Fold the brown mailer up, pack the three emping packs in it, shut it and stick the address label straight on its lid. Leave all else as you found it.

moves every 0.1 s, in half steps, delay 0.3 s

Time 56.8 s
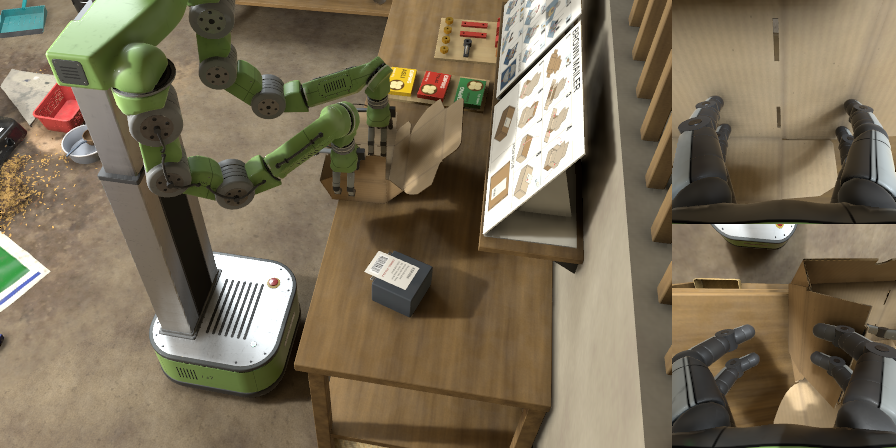C550 R497843580506598517515482597060t518462639i518538638m482539639r482462639e426813550 L522869644507600498519500598126t518575646i518424646m482426647r482574646e442819639

R513514446500498500500
R526520412 Li500510504
R541522405500498500500m500500499 Lt499498502
R559518418m500500499 Li500511504
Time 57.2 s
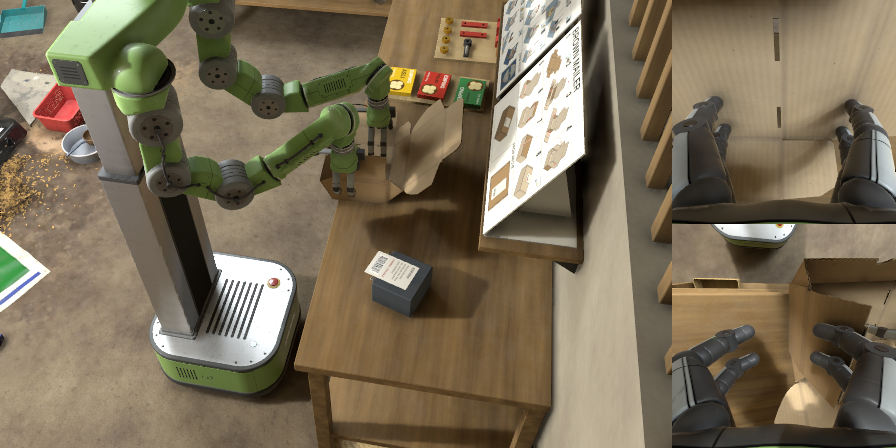C550 R497843579506598517515482597060t518462638i518538638m482539639r482462639e426813550 L522869643507600498519500598126t518575646i518424645m482426647r482574646e442819639

R582514438497498500500
R596508457496494498500t500503496i500495494m500496494r500504494 Lt500497501i500511504
R597504470496486498500t500505493i500495493m500495493r500505493
R585500484495472497500t500504494i500495493m500495493r500504493 Li500511505
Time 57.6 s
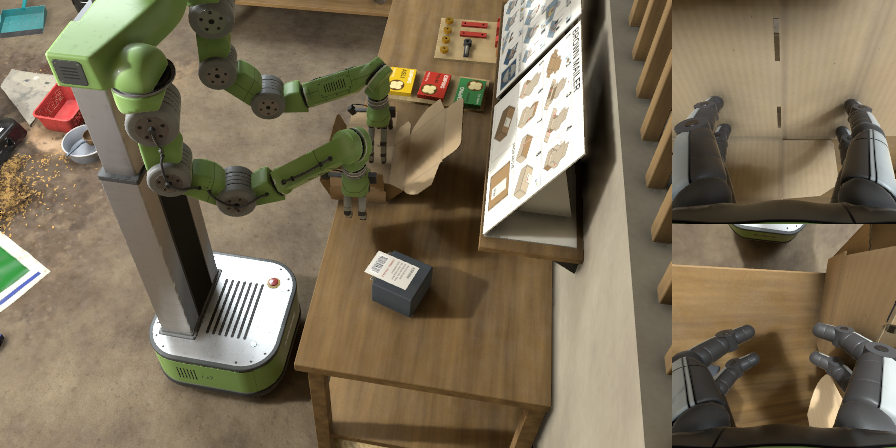C550 R505847561505598518513481597060t518462638i518538638m482538639r482462639e431813544 L522869643507600499519500598126t518575647i518425646m482426647r482574646e442819639

R570492497492452494500t500502497i500497497m500497497r500503497 Li500512505
R558488508491438492500t500501499
R550488511489432494500t500502499 Lt499497501
R549488513489430494500t500501501i500498499m500498499r500502499 Li500513504
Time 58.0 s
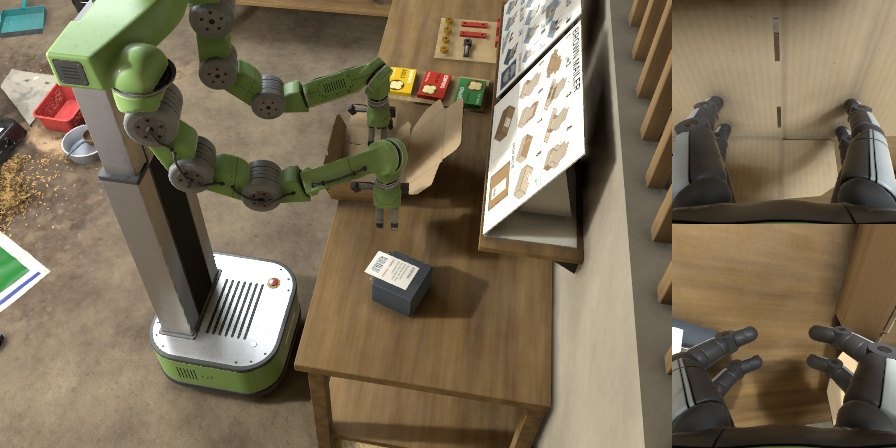C550 R524849553503599516502483599050t518467632i518532632m482533632r482467632e448805542 L522869643507600499519500598126t519575647i518425646m482426647r482574646e442819639

R550488514489428494500t500503501i500492497m500492497r500508497 Lt499496501
R549488513490430495500t500501500i500501500m500500499r500500499
R549488513490430495500t500501499i500502501m500502501
R547486517489430494500r500496501 Li500514505
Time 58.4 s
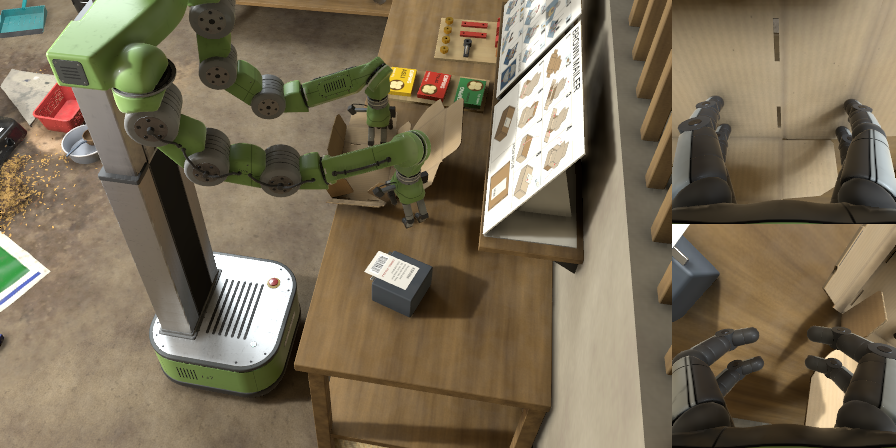C550 R535847554500599511457490590047t518468631i518531631m482531631r482469631e459795544 L522869643507600498519500598126t518575646i518425646m482426647r482574646e442819639

R544488522490436495500t500500499m500502501
R538490536492450497500 Lt500495502
R526490560495472497500 Li500515505
R514490579499488496500
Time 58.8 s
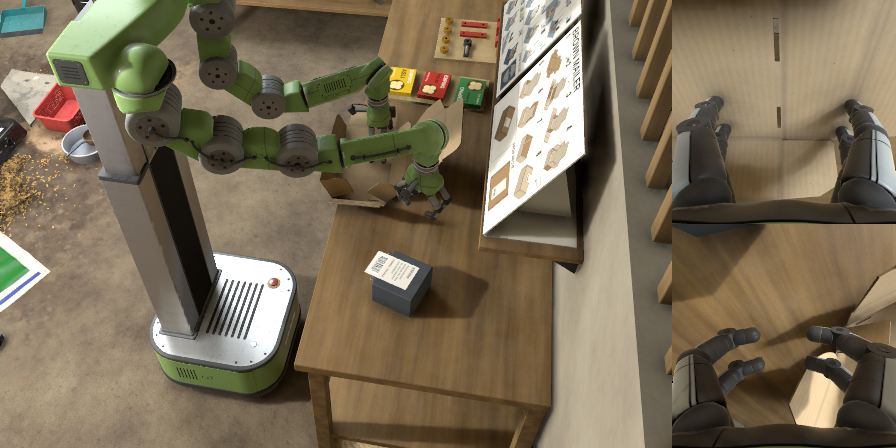C550 R545844557499600504418497558045t518469631i518530631m482530631r482470630e469782548 L522869643507600498519500598126t518575646i518425646m482426647r482574646e442819639

R498486582499494496500 Lt498493503
R486482569499496493500e475550533
R469476541498494491500
R455472516498492489500 Lt498493503i500515505
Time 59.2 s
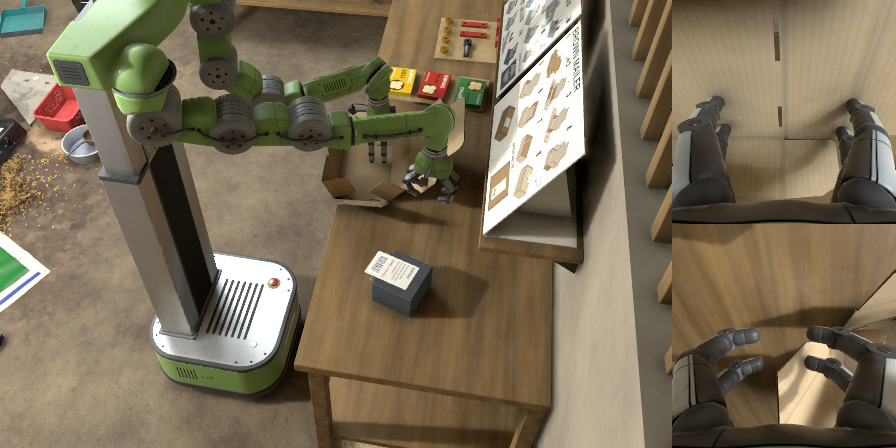C550 R551843564500600500407500537045t518469631i518530631m482530631r482469630e476768554 L522869644506600498518501598126t519576646i518426646m482426647r482574646e442819640

R449468505498492489500
R439466506497492487500 Lt498492503
R426464510495492483500
R413470513494492481500
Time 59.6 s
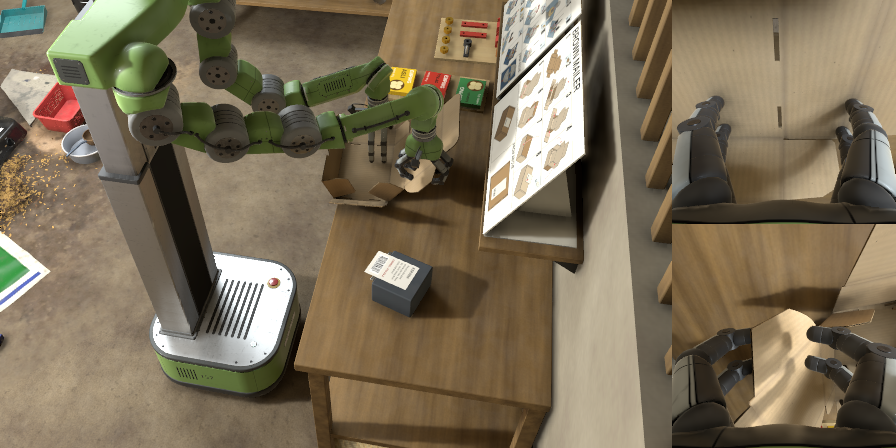C550 R547838576505600499406505533045t518469631i518530631m482531631r482469630e467782559 L522869644507600498518501598126t519575646i518425646m482426647r482574646e442818640

R407476513494494481500 Lt498491503i500516505
R413484513494496484500
R426492513497500487500
R477498504499500499500
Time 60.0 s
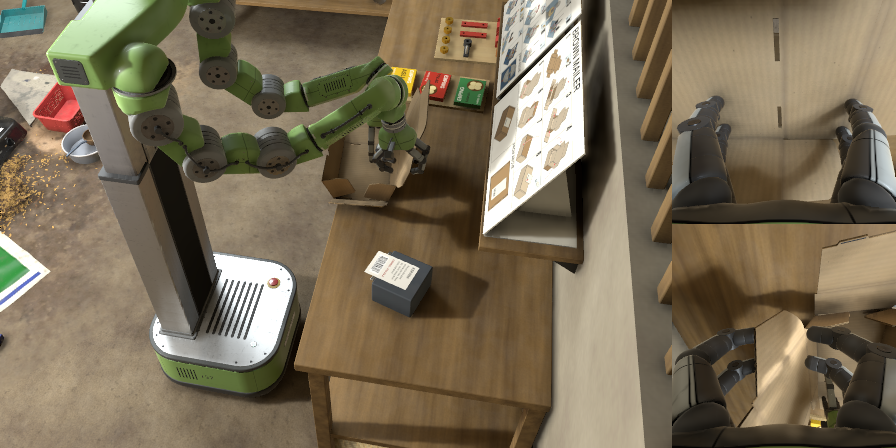C550 R531830578520598497406520526045t518469631i518530631m482531631r482469630e450797558 L522869644506600498518501598126t519575646i518425646m482426647r482574646e442818640

R542504493501500510500 Lt498490503
R571510472500500516500
R561514448502500514500 Li500517505
R534516424502500511500 Lt499490504
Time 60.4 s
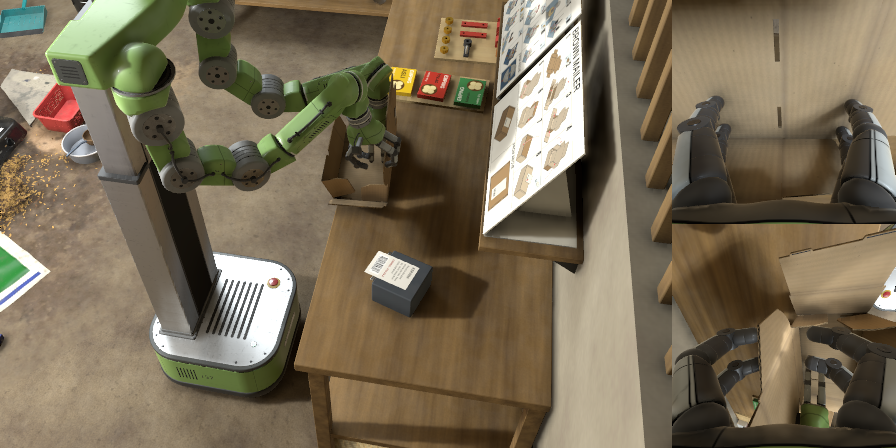C550 R517828580530595496408530524045t518469631i518530631m482531631r482469630e437805558 L522869644507600498518501598126t518575646i518425646m482426647r482574646e442819640

R510514406
R498510422
R498506459 Lt499489504
Li500517505
